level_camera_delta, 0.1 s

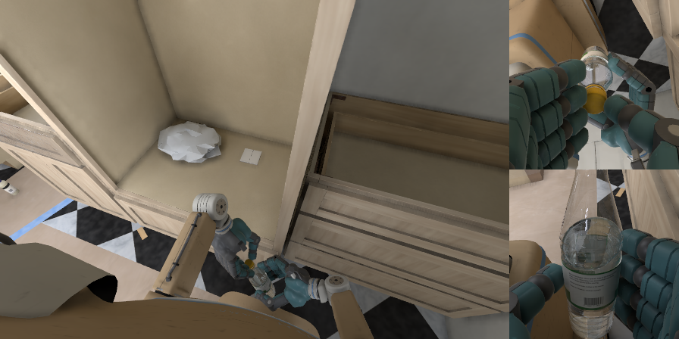R 38 893 178, -82 53 21, 33 15 93, 55, tips 0 -45 180, 43 36 183, 14 36 183, -14 36 183, -43 36 183. L -30 763 219, 34 90 -27, 70 -6 71, 18, tips 0 25 180, 43 -19 183, 14 -19 183, -14 -19 183, -43 -19 183. Camera 906, 0 78 62, 100 0 0

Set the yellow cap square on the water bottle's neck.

R500499500500500500485t500520496i500492498m500492498r500490498l500490498 L500500500500500500485t500496499i500502500m500502499r500501500l500502499
